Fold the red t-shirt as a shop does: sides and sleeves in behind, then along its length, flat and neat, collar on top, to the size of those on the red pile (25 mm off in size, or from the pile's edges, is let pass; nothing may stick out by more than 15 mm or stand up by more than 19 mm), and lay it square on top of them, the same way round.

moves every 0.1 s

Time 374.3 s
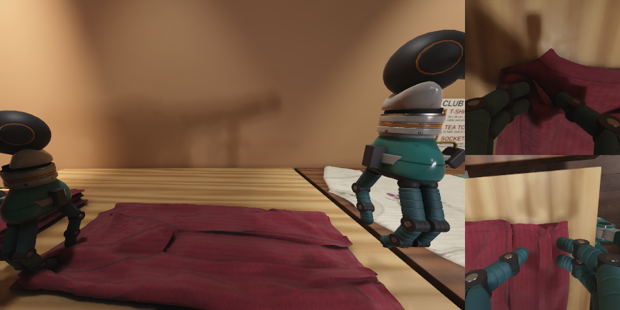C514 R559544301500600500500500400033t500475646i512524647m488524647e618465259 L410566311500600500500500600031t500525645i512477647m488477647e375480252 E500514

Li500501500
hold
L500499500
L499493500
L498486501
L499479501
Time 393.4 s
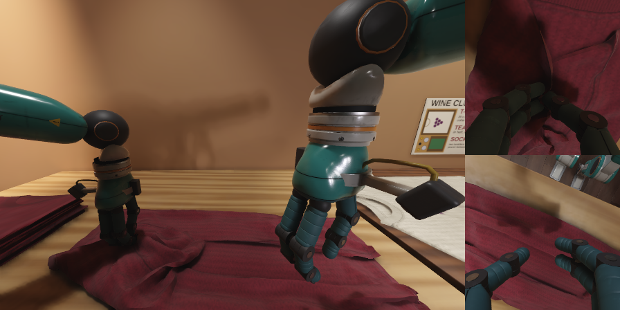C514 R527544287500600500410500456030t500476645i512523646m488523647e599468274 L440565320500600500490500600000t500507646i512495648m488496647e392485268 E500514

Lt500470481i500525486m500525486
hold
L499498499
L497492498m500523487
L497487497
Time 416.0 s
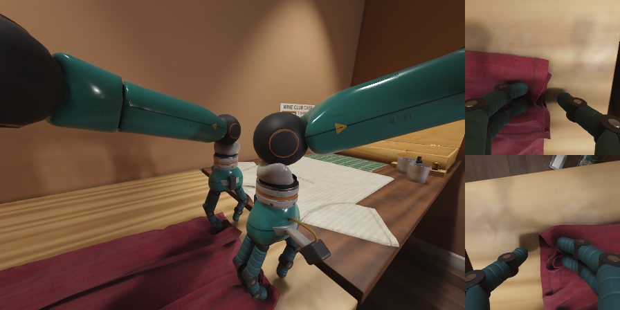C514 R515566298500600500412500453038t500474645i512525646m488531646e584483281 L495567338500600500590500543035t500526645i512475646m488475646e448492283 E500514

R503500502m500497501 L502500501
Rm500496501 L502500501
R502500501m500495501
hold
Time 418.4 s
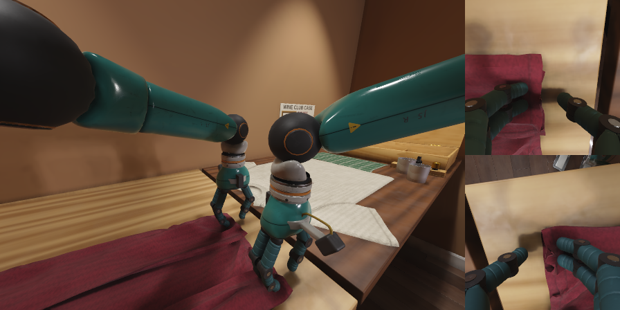C514 R521567301500600500412500453035t500474645i512525646m488526646e588483279 L499567341500600500590500543034t500526645i512475646m488475646e457492281 E500514

R506501503 L504500502
R505501502 L503500501
L502501501
hold
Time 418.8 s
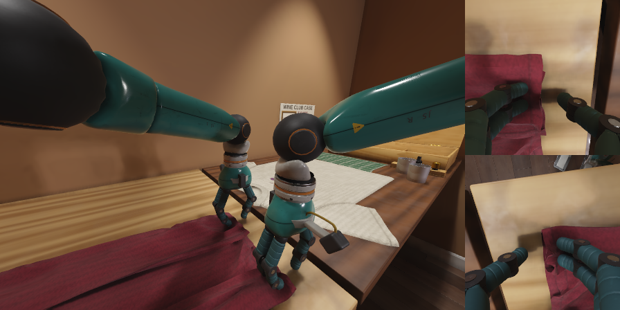C514 R522567302500600500412500453035t500474645i512525646m488526646e589483279 L500567341500600500590500543034t500526645i512475646m488475646e460492281 E500514

hold
hold
R501495500 L500495500
R500490500 L500489500
R499485500m500498500 L500484500
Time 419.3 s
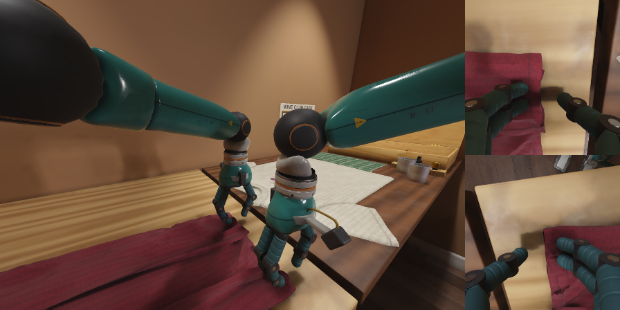C514 R523565302500600500412500453034t500474645i512525646m488525646e590481279 L500564341500600500590500543034t500526645i512475646m488475646e459491281 E500514

R497482499m500499500 L498482499
R493481497 L494481497
R487483495m500501500 L489483495499499500500
R484487493 L486487495
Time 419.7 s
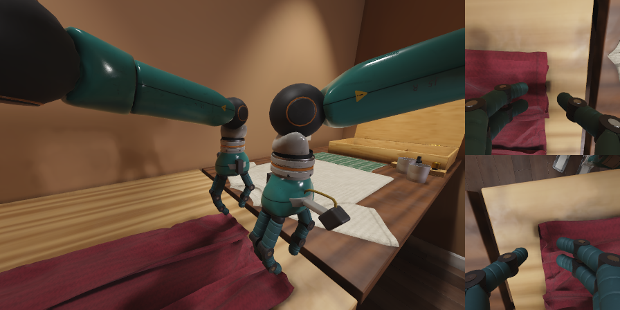C514 R520557301500600500412500453034t500474645i512525646m488524646e588477279 L498557340500600500590500544034t500526645i512475646m488475646e451486283 E500514

R484491493 L486491495500499500500
R486494494 L488494495500499500500
R489496495 L491497495
R494499497 L495499497
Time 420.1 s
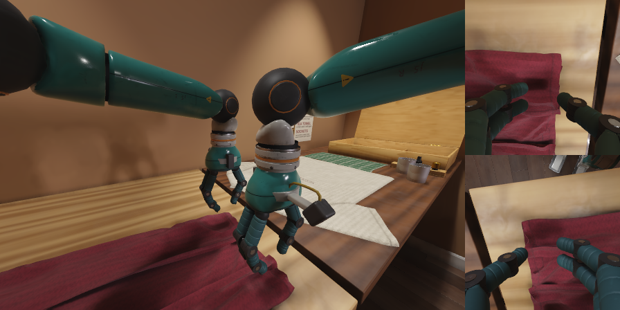C514 R514554298500600500412500453034t500474645i512525646m488525646e584476281 L493554338500600500589500545034t500526645i512475646m488475646e442484284 E500514

R498500499
L500500500
hold
R500501500 L500501500
R500505500 L500505500
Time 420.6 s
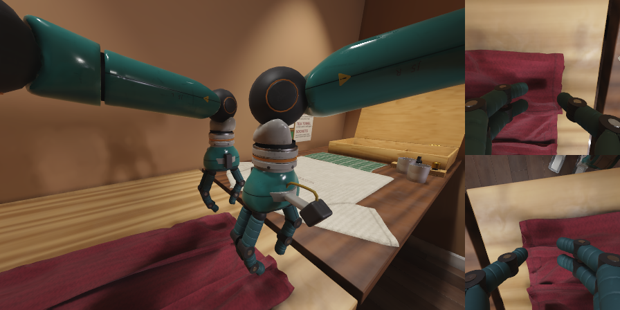C514 R513554298500600500412500453034t500474645i512525646m488525646e584477281 L492554338500600500589500545034t500526645i512475646m488475646e441484284 E500514

R500511500500500501500e499503500 L500511500499499501500
R501516501499500501500 L500516500499499502500
R501518501499499501500 L500519500499500502500
R500520501 L500520500499500502500
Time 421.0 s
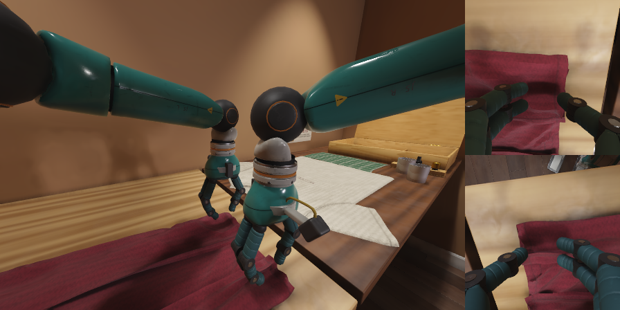C514 R513560298499600499412499453034t500474645i512525646m488525646e583480281 L492560338498600499589502545034t500526645i512475646m488475646e445488284 E500514

R500519501500499501500 L500520500499499502500
R501517501500499502500 L500517500
R500513500 L500513501500499501500
R500507500 L500507501
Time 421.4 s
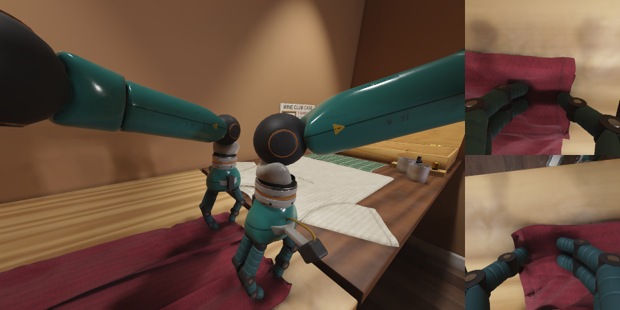C514 R513567298497600499412497452034t500474645i512525646m488525646e583484281 L492567338496600497588505546034t500526645i512475646m488475646e449492282 E500514

R500503500 L499503500500500501500
Ri500501501
L499503500
Rt500500501m500501501
Lt500502501
Rt500504501i500496501m500496501 L498503500t500497500i500504500m500504500
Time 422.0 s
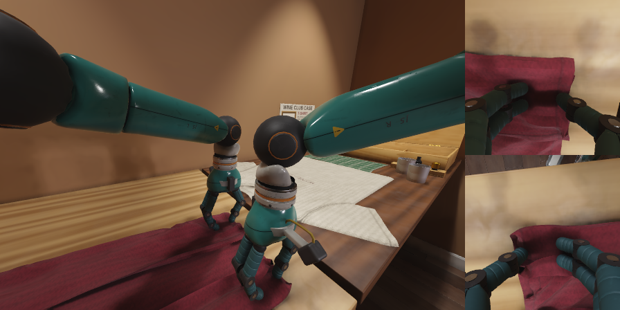C514 R513567299497600499412496452033t500474646i512524646m488524646e584485281 L492567338496600498588505546033t500525645i512475646m488475646e450492283 E500514

R499503499t500505500i500496500 L497503499
R498503499t500506500i500495500m500495500 L496503499t500496500m500504500
R498503499t500506500i500495500m500495500 L496503499i500504500m500504500
R498503499t500506500i500496500m500495500 L496503498t500497500i500504500m500504500
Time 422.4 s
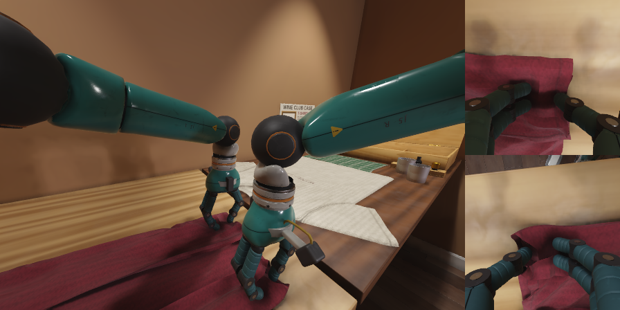C514 R512567298496600499413496452023t500480646i512519646m488519646e583485281 L492567338496600498589505546026t500522645i512479646m488480646e448492283 E500514

R498503499t500506500i500496500m500495500 L496503498t500497500i500504500m500504500
R498503499t500506499i500496500m500495500 L496502499t500497501i500504500m500504500
R498503499t500506499i500496500m500495500 L496502498t500497501i500504500m500504500
Rt500506499i500496500 L496503498t500497500i500504500m500504500
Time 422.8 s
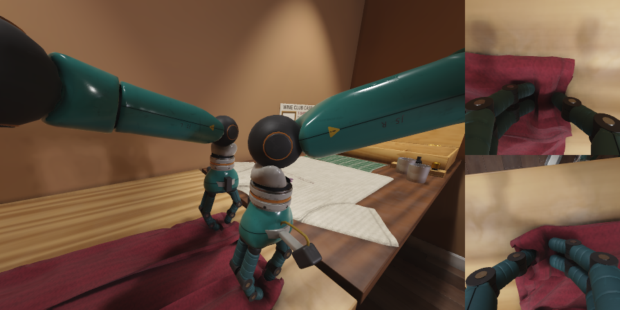C514 R511567297496600499412496452013t500485645i512515646m488515646e582485281 L490567337496600498588505546019t500520645i512483646m488484646e446492283 E500514

R499503499t500505500m500496500 L495503498t500496500i500504500m500505500
R498503499t500505500i500497501m500495500 Lt500495500i500504500m500505500
R498503499t500501500i500497501 L496503498i500504500m500505500
R498503499t500500499i500496500m500495500 L496503498t500496500i500504500m500505500
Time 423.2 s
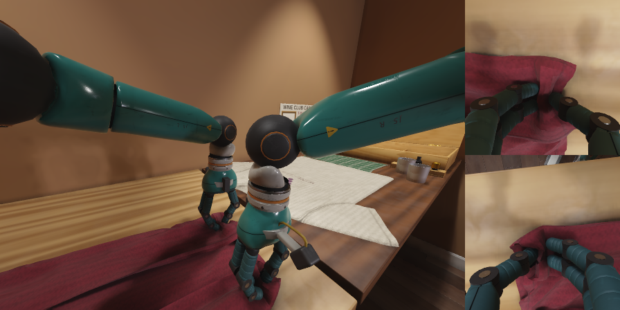C514 R510567297497600499412497452009t500486646i512512646m488512647e581485281 L489567336496600498588505546010t500516645i512487646m488489647e445491283 E500514

R497503498i500495500m500495500 L495503498t500496500i500504500m500505500
Ri500495500m500495500 Lt500496500i500504500m500505500
Rt500501500m500495500 Lt500495500i500505500m500505500
Ri500496501m500495500 Lt500501500i500505500m500506500
Ri500495500m500494499 Lt500501500i500506500m500506500
